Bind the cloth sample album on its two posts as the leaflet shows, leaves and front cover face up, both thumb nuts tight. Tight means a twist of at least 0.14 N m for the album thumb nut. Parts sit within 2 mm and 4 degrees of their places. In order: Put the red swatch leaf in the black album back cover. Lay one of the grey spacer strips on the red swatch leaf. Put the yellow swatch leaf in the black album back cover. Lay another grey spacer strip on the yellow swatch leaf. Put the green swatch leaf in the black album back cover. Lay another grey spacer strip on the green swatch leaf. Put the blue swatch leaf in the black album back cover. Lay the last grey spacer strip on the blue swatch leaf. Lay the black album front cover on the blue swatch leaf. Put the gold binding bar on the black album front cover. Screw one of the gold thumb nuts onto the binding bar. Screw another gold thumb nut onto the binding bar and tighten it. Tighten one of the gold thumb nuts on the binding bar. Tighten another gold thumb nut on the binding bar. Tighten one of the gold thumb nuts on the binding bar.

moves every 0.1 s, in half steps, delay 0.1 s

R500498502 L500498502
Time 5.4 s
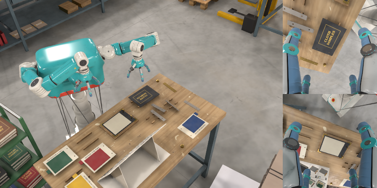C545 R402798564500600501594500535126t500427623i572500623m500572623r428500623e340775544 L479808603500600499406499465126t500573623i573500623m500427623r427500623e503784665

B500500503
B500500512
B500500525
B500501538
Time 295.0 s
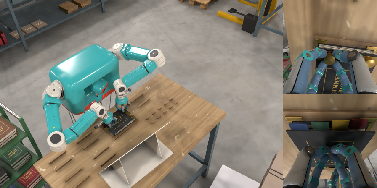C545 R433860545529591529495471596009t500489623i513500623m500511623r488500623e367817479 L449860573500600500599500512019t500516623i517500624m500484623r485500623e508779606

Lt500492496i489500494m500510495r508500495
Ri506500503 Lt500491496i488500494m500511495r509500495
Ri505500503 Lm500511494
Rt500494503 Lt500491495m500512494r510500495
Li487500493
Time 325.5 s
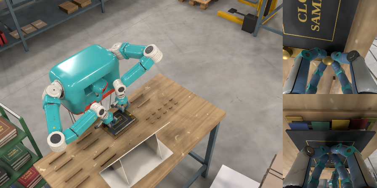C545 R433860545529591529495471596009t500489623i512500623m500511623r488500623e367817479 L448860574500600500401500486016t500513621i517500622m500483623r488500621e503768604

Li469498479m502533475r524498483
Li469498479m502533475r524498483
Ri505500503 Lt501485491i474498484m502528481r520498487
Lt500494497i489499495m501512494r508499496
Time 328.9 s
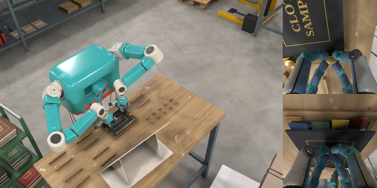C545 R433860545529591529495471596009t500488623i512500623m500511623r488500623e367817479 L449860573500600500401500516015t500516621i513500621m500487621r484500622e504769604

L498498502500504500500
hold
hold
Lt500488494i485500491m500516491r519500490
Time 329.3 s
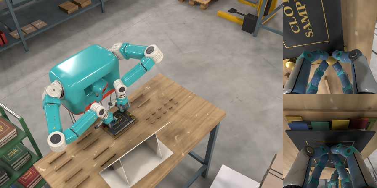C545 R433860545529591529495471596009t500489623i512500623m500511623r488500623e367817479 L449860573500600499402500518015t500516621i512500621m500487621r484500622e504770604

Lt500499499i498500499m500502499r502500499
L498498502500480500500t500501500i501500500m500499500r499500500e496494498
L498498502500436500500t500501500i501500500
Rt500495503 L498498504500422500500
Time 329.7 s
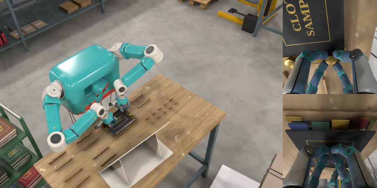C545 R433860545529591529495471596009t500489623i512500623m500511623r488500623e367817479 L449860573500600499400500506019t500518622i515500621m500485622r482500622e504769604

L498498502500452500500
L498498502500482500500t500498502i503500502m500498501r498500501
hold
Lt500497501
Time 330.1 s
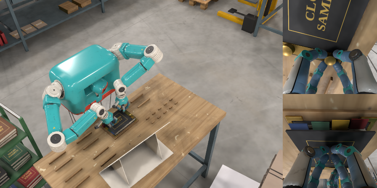C545 R433860545529591529495471596009t500489623i512500623m500511623r488500623e367817479 L449860573500600500403500475020t500517623i517500622m500483622r481500622e503769604

L500498500t500497498i496500498m500505498r504500498
L500500500t500489493i483500491m500518491r518500491
Lt500482488i473500482m500527482r527500483
Ri504500502 Lt500481488i473500482m500529481r526500484
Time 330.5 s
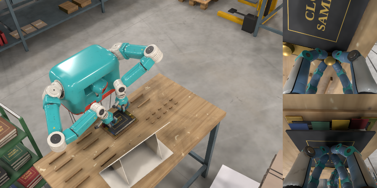C545 R433860545529591529495471596009t500489623i512500623m500511623r488500623e367817479 L449860573500600500403500475017t500515622i515500621m500484622r485500621e503769604

Lt500480488i472500481m500529480r525500484
Lt500482489i474500483m500528482r523500486
Lt500480487i471500480m500530479r525500483
Rt500494502 Li472500480
Li471500479r526500482
Lm501531478
L500498500500518502500
L500498500500552502500e502500502
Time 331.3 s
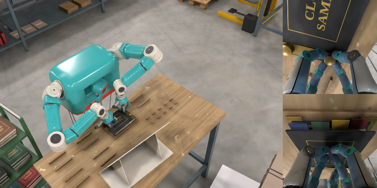C545 R433860545529591529495471596009t500489623i512500623m500511623r488500623e367817479 L449860573500600500403500476017t500515622i515500621m500484622r486500621e503769604

L500498500500564502500t500479486r527500481
L500498502500542500500i473500480m500529479r529500479
L500498506500518500500i475500482r530500479
Li477500483
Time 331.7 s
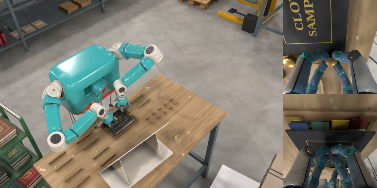C545 R433860545529591529495471596009t500489623i512500623m500511623r488500623e367817479 L448860573499600499400499506015t500515622i511500620m500486621r482500621e503769604

hold
hold
Lt500488493i486500492m499518490r519500490
Rt500494503 Lt500499499i498500499m500502499r502500499
Lt500501500i501500500m500499500r499500500
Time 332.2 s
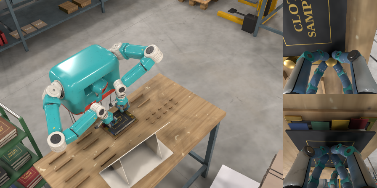C545 R433860545529591529495471595009t500489623i512500623m500511623r488500623e367817479 L448860573499600499400499508016t500515622i511500620m500485621r482500621e503769604

Lt500503500i502500500m500498500r498500500
Lt500503500i502500499m500497500r497500500
Ri505500502
Li501500499
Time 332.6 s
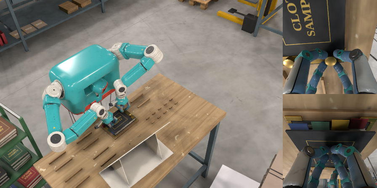C545 R433860545529591529495471596009t500489623i512500623m500511623r488500623e367817479 L449860573499600499400500509022t500519622i515500621m500483621r480500621e504769604

Lm500498500
Lt500500499r501500500
L500492502m500498500r502500500
L502482498500498500500i499500500m500498501
L507466491500492500500i498500500
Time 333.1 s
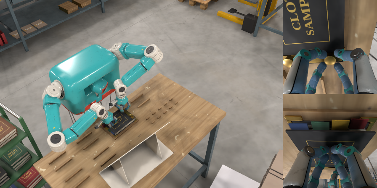C545 R433860545529591529495471596009t500489623i512500623m500511623r488500623e367817479 L449860573500600500400500509025t500520622i517500620m500481621r479500622e504769604

L522464476500476500500i501500500
L544478454500454500500t500502501i504500502m500499501r499500501
L557494443500440500500i505500502m500498501r498500501
L557504443500440500500t500502501i505500502r498500501e504508502
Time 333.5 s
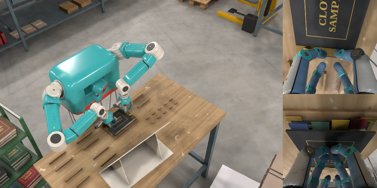C545 R433860545529591529495471596009t500489623i512500623m500511623r488500623e367817479 L455855566500600500401499485027t500520622i518500621m500479622r479500622e505767607

L545510456500454500500t500502501
Rt500493503 L522520476500476498500
Ri505500503 L505524494m500499500
Li501500500
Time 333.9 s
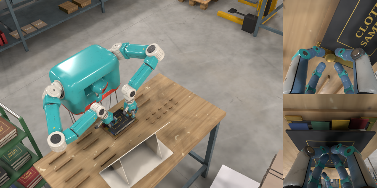C545 R433860545529591529495471596009t500489623i512500623m500511623r488500623e367818479 L463859559500600500409500459030t500522623i521500623m500478623r478500623e506769607

L498502500
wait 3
L500498502t500499500m500501500r501500500
L498498502t500494498i492500497m500508497r508500497
Lt500497500i498500500m500503500r502500500
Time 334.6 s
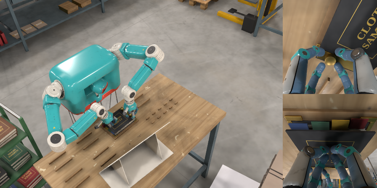C545 R433860545529591529495471596009t500489623i511500623m500511623r488500623e367817479 L463860559500600500409500459031t500522623i522500623m500478623r478500623e506770606

Ri506500502 Lt500496500i497500501m500503501r503500501
Lt500497501i499500502m500502502r497500502
Lt500496501i497500501m500504501
Lt500496500i495500500m500505500
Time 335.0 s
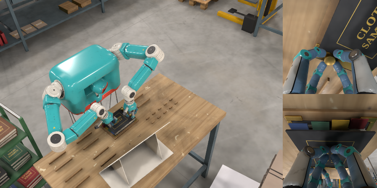C545 R433860545529591529495471596009t500489623i512500623m500511623r488500623e367818479 L463860559500600500409500459022t500517623i519500623m500482623r481500623e506770606

Lt500494497i491500496m500510495r511500496
Lt500490494i484500491m500518490r519500491
Lt500490493m500518489r518500491
Lt500490494m500517490r515500492
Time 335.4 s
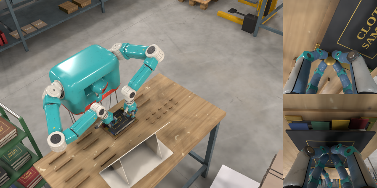C545 R433860545529591529495471596009t500489623i512500623m500511623r488500623e367818479 L463860559500600500409500459017t500515623i514500622m500484623r483500622e506770606

L500498500t500492496i490500495m500515492r512500494
Lt500491495i488500493m500517491r515500493
Lt500490495i487500493m500518490r516500492
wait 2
Lt500487492i482500489m500522486r520500488
Lt500486492m500523486r521500488
L498498500500522502500
L498498500500560502500t500485491i480500487m500525484r523500486
L498498502500568500500t500483490i477500485m500527482r526500484
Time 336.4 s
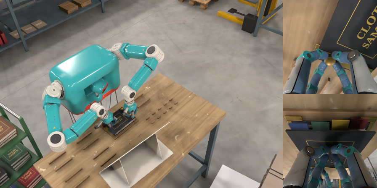C545 R433860545529591529495471596009t500489623i512500623m500511623r488500623e367818479 L463860559500600500407500464016t500514622i513500621m500485622r484500622e506771606

L498498500498540500500t500481488i474500482m500529479r528500481
L498498500500514500500t500480487i473500480m500531477r530500479
Li474500481
L500498502500502500500m501531478
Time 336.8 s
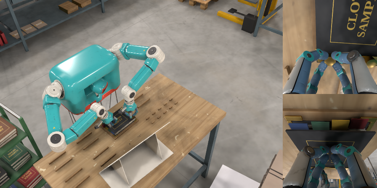C545 R433860545529591529495471596009t500489623i512500623m500511623r488500623e367818479 L463860559500600500400500495015t500513622i513500621m500485622r484500622e507773606

hold
Rt500492503
L500498502500510500500
L500498502500534500500e500500500
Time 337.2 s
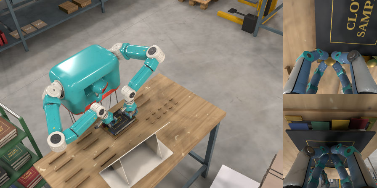C545 R433860545529591529495471596009t500489623i512500623m500511623r488500623e367818479 L463860559500600499400500495015t500513621i513500621m500485622r484500622e507773606

L498498502500546500500
L498500502500532500500
hold
Ri506500503 L500498500500504502500
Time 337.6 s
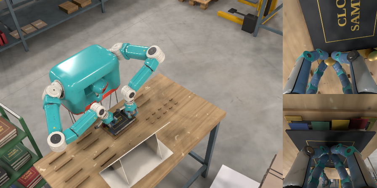C545 R433860545529591529495471596009t500489623i512500623m500511623r488500623e367818479 L462860559500600499402501519015t500513621i513500621m500485622r484500622e507773606

hold
hold
L498498502500546500500
Rt500493503 L498498502500586500500e504506502
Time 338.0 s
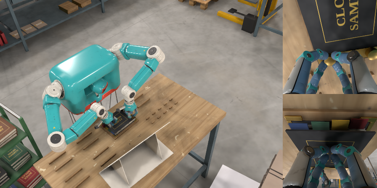C545 R433860545529591529495471596009t500489623i512500623m500511623r488500623e367818479 L462860559500600500402500520015t500513621i513500621m500485622r484500622e507773606

L498498502500570500500
L500498502500532500500
L498498500
hold
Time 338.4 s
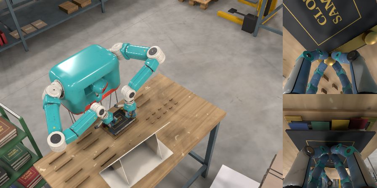C545 R433860545529591529495471596009t500489623i512500623m500511623r488500623e367817479 L463860559500600500419501559015t500513622i514500621m500485622r485500622e508774607

Lm501531478
Lt500481488m501531478
Lt500485491i479500487m501525484r523500485
Lt500495497i492500496m500509496r509500496
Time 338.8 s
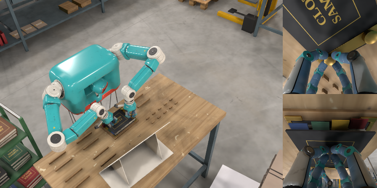C545 R433860545529591529495471596009t500489623i512500623m500511623r488500623e367817479 L463860559500600500419500559015t500513622i514500621m500485622r485500622e508774607

Lt500501500i501500500m500499500r499500500
Lt500502500i502500500m500498500r498500500
Rt500493504 Lt500502500i502500500m500498500r498500500
hold
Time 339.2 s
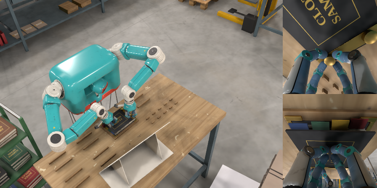C545 R433860545529591529495471596009t500489623i512500623m500511623r488500623e367817479 L462860559500600500420500560019t500516622i516500622m500482622r482500622e507774607

L500498500500494500500m500499500
Rt500493503 L500496500500456500500
L502494502500416500500
L502496502500394500500e494488499
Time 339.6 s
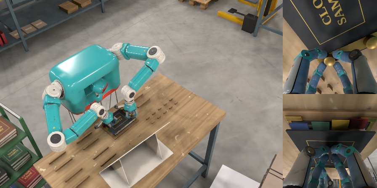C545 R433860545529591529495471596009t500489623i512500623m500511623r488500623e367817479 L462860559500600500409500541022t500517622i517500622m500481622r481500622e507774607

L502498500500396500500r501500500
L500500500500430500500
L500498500500470500500t500499501i499500501m500502501r502500501
Lt500498501i498500501m500503501r503500501
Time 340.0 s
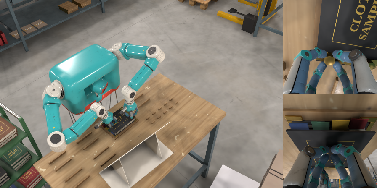C545 R433860545529591529495471596009t500489623i512500623m500511623r488500623e367817479 L463860559500600500402500481022t500517622i517500622m500481622r482500622e507772606

Ri506500502 L500498500t500497501i503500501m500504501
L500500500t500498499i496500498m500505498r504500498
Rt500493502 L500502500t500489494i483500491m500517490r516500491
Lt500482489i474500484m500527482r525500484
L500500500t500484490i476500486m500526483r523500486
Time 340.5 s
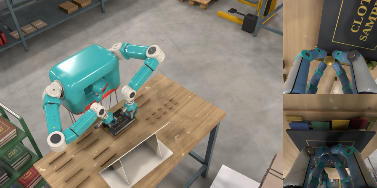C545 R433860545529591529495471596009t500489623i512500623m500511623r488500623e367817479 L463860559500600500402500480018t500515623i516500622m500483623r485500622e507772606

Rt500493503
Li478500487r521500487
Lt500484490
hold
Lt500481488i474500483m500529479r525500483
Lt500480486i472500481m500531477r527500481
L500500500500508500500t500479486m500532476
Ri506500503 L500500500500542500500
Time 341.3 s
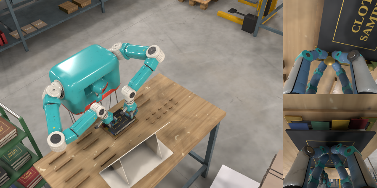C545 R433860545529591529495471596009t500489623i512500623m500511623r488500623e367817479 L463861559500600500402500480017t500514622i515500621m500483623r486500621e506772606

L500500500500574502500e504508502
L500500500500562502500i470500479m500533476r528500479
L500500502500534500500
L500500502500522500500
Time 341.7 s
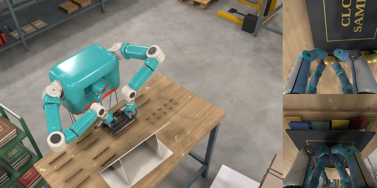C545 R433860545529591529495471596009t500488623i512500623m500511623r488500623e367817479 L463860559500600500400500510027t500520624i515500621m500479624r486500621e507772607

hold
hold
L500500502500514500500i471500480
L500500502500510500500t500480489i479500487m500529482r521500487
L500496502500510500500t500492496i494500497m500513493r505500497
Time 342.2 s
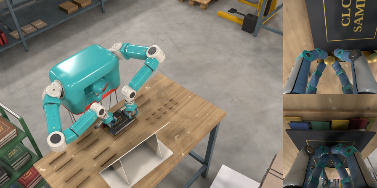C545 R433860545529591529495471596009t500488623i512500623m500511623r488500623e367817479 L463860559500600500400500509027t500520624i515500621m500479624r486500621e507773607

L500492502500504500500t500502499i506500501m500500498r493500501
L500492502500470500500t500503500i508500502m500498499r491500502
L500492502500430500500t500503499i508500501m500498499r491500501
Ri505500503 L500496500500406498500t500502500i505500501r495500501
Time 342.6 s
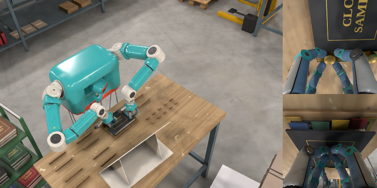C545 R433860545529591529495471596009t500488623i512500623m500511623r488500623e367817479 L463860559500600500400500492029t500522623i520500623m500479623r480500623e507772607

L500498498500406498500t500495500i496500500m500504500r504500500e490484495
L500498500500438500500t500495500i495500500r504500500
L500498500500474500500t500495500i495500500r505500500
L500498500t500495500i495500500m500505500r505500500
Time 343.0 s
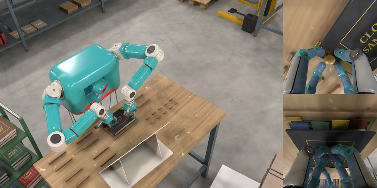C545 R433860545529591529495471596010t500488623i512500623m500511623r488500623e367817479 L463860559500600500418500443025t500519623i520500623m500480623r480500623e505770606

Li495500500m500505500r505500500
Rt500494504i506500503 Lt500499499i498500499m500501499r501500499
L500500502t500493496i490500495m500509495r509500495
Rt500494503 Lt500487493i482500490m500517490r517500490
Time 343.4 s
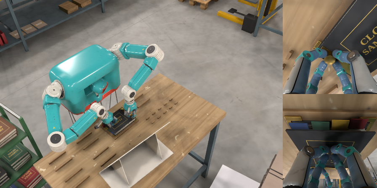C545 R433860545529591529495471596010t500488623i512500623m500511623r488500623e367817479 L463860559500600500420500440019t500516624i517500624m500483623r483500623e505770606

Lt500485491i479500487m500520488r520500488
Ri506500502 Lt500483490i477500486m500522487r522500487
Lt500486492i480500488m500519489r518500490
Lt500487493i482500489m500517490r516500491
L500496500t500482489i475500484m500523485r522500486
hold
L500496500500510500500t500483490i477500485m500522486r521500487
L500496500500532500500t500481489i474500483m500525484r524500485
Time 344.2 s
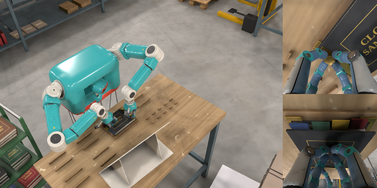C545 R433860545529591529495471596009t500489623i512500623m500511623r488500623e367817479 L463860559500600500420500440016t500515622i515500622m500486621r486500621e505770606

L500496500500538500500t500479486i471500479m500527481r526500482
Rt500493502 L500496500500524500500t500480487i472500480m500526482r525500483
Lm500527481r526500482
Lt500478486i470500478m500528480r528500481
